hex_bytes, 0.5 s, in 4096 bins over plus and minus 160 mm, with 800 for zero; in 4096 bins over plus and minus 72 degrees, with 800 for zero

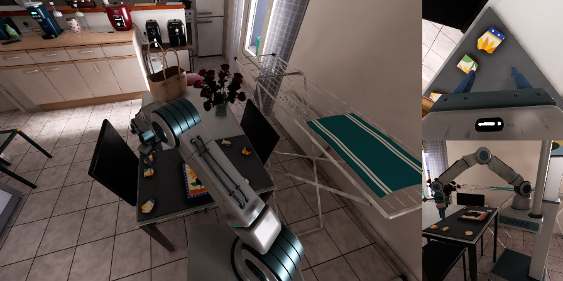R -290 667 497, 0 100 -1, 42 1 91, 81. Base. Camera 1491, 0 74 68, 100 0 0

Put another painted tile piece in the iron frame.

AB28318F17F980869342A800800800
